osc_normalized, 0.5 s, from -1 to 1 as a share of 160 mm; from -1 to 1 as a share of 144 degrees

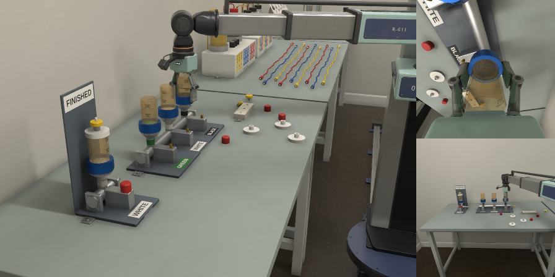R 383 -762 116, 0 0 -100, -26 -96 0, 59. Base. Camera 1717 -230 560, -88 -30 -38, -32 95 0

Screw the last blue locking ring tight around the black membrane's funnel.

[-0.003, 0.000, -0.002, 0.000, -0.001, -0.447, -0.12, 0.000, 0.000, 0.000]
